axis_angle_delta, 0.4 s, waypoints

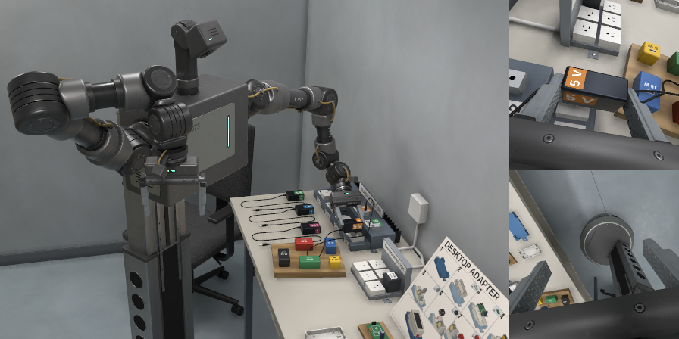R 331 -350 534, 0 0 -100, -77 -64 0, 110. L 341 524 94, 64 -56 -52, -66 -75 1, 69. Base. Camera 1151 -1154 1179, -54 72 -43, 80 60 1

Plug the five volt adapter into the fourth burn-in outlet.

right position: -0.1 0.0 0.0; rotation: 0.72 0.67 0.21 0.2
left position: -0.1 0.1 -0.4; rotation: 0.79 0.35 0.50 0.5; gripper: 5.9
base: 0.0 0.0 0.0
